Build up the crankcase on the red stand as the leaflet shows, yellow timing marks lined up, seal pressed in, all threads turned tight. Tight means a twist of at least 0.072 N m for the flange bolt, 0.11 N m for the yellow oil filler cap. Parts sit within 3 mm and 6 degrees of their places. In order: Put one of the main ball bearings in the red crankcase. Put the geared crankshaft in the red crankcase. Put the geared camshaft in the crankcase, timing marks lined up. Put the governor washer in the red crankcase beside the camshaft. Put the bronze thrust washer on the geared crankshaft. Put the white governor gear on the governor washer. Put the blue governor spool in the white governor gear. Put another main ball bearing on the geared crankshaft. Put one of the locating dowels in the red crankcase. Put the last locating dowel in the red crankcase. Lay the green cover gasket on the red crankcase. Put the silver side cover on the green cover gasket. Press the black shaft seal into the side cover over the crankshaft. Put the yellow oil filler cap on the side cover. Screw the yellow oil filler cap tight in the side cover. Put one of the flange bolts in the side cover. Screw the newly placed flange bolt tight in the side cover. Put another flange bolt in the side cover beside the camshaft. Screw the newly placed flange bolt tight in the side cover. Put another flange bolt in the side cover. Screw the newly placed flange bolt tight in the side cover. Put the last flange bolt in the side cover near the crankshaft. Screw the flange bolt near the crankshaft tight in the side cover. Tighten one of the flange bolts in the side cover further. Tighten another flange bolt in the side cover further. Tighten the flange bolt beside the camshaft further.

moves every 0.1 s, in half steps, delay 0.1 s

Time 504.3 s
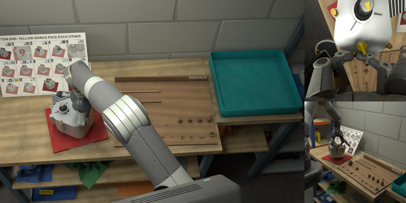C557 R448819437500600501524499597004t500484658i530624657m500511661r470621661e493701363

R501502498498594499500t500503498i500493506r500498501
R501502498500604500500i500493506r500496504e468512473
R501500498502604501500i500493505r500492506
R499502498500602500500t500503499i500492506m500494497r500492506
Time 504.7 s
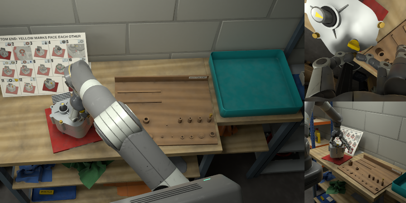C557 R449819437500600500584500554004t500484657i530617664m500512660r470617663e487703358

R499500498500578500500t500504498i500492506m500493496r500492506
R499500498500536500500i500492505m500492496r500492505
Rt500504498i500493504m500491496r500492505
R499500498500500500500i500494503r500493504
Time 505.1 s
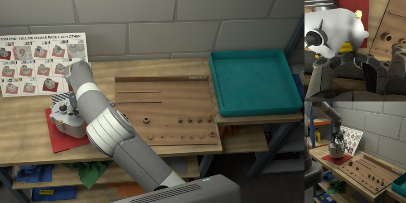C557 R449819437500600500598500520004t500485657i530606671m500512660r470607670e484705356

Ri500493504r500493504
R497502497i500492504m500491495r500494503
R497500497500494500500t500502499i500498501m500495498r500499501
R497500497500488500500t500499500i500504497m500499500r500504498
